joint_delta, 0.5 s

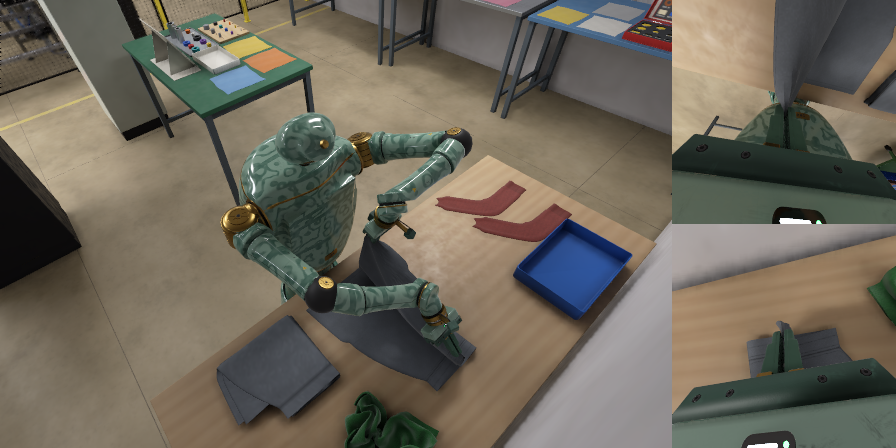R joints 95 0 -110 63 71 -66 102, 668 22 903, 65 2 -76, 1 -100 -2, 4. L joints 119 28 -97 124 153 -98 120, 296 75 1050, -28 0 -96, -1 -100 0, 4. Torso joints 305. Base. Camera 801 -478 1975, -52 41 -75, 67 74 -6

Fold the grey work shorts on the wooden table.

R509458510461531460484498 L524593487547522464475498 B500500500
